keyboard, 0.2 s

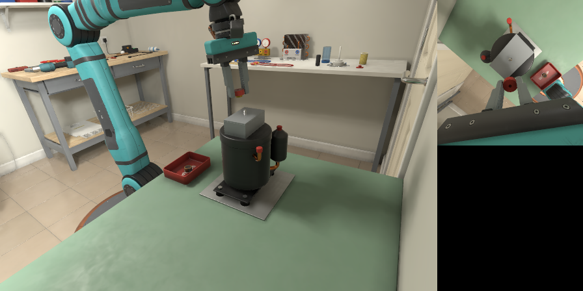R 36 159 587, 12 99 -5, -93 9 -37, 26. Camera 407, -3 46 89, 100 7 0

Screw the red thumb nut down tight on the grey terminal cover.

> d6 f5 s23 i2 q5 j3 x12
